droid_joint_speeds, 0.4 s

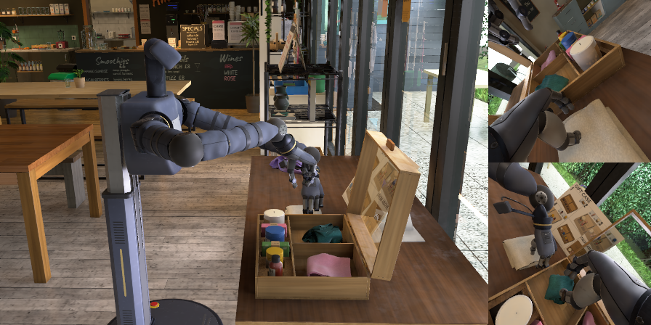R joints 100 62 -97 106 85 -55 17, 562 -237 205, 0 0 -100, 86 50 1, 26, tips 15 26 124, 24 67 126, 6 67 125, -10 40 66, -22 39 60. L joints 70 0 -77 47 99 -59 -55, 596 -115 36, 0 -6 -100, 1 100 -6, 43, tips 15 -18 124, 24 -75 125, 6 -75 126, -10 -40 66, -22 -39 60. Torso joints 684. Base. Camera 471 -1739 743, -6 95 -30, 100 6 -2

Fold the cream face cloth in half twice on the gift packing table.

[0.00, 0.00, 0.00, 0.01, -0.01, 0.00, 0.01, 0.73, 0.000, 0.000, 0.000, 0.000, 0.000, 0.000, 0.000, 0.000, 0.000, 0.000, 0.000, 0.000, 0.000, 0.000, 0.000, 0.04, 0.03, -0.06, 0.05, -0.07, -0.06, 0.11, 0.54, 0.000, 0.000, 0.000, 0.000, 0.000, 0.000, -0.001, -0.003, -0.001, 0.000, 0.000, 0.000, 0.000, 0.000, 0.000, 0.000, 0.000, 0.000, -0.002]
